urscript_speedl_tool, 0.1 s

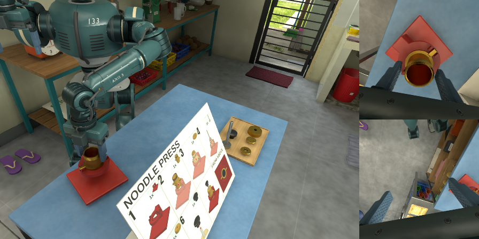R -498 314 733, 0 100 0, 100 0 5, 110. L -234 539 501, 0 100 0, 97 0 -25, 66. Base. Camera 662, 4 61 79, 100 -7 0

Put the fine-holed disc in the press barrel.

speedl(in_tool([0.000, 0.000, 0.000, 0.00, 0.00, 0.00]), a=5) # right
rq_move(0) # right
speedl(in_tool([0.014, 0.001, -0.152, 0.00, 0.00, 0.00]), a=5) # left
rq_move(102) # left
set_base([0.000, 0.000, 0.00])
